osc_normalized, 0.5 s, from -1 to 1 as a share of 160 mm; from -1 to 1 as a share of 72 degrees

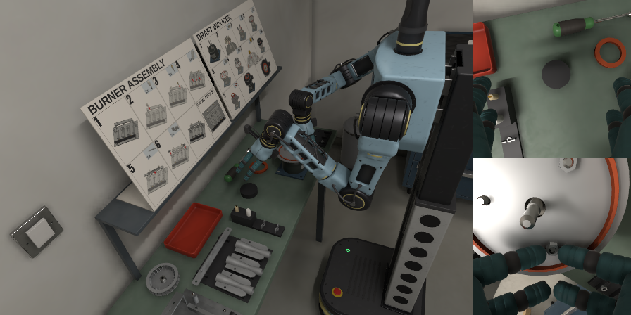R 348 -70 86, -6 -5 -100, 62 -79 0, 8, tips 19 -12 109, 19 12 109, -19 9 108, -19 -9 108. L 447 186 185, 48 -12 -87, -25 -97 0, 112, tips 19 66 131, 19 -66 131, -19 -66 131, -19 66 132. Base. Camera 49 920 876, 42 -66 -62, -89 -44 -13

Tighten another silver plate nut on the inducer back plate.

[0.122, -0.015, 0.002, 0.000, 0.000, 0.818, 0.89, 0.000, 0.007, 0.000, 0.000, -0.007, 0.000, 0.000, 0.013, 0.001, 0.000, -0.011, 0.001, 0.000, 0.000, 0.000, 0.000, 0.000, 0.000, -1.00, 0.000, 0.000, 0.000, 0.000, 0.000, 0.000, 0.000, 0.000, 0.000, 0.000, 0.000, 0.000, 0.000, 0.000, 0.000]
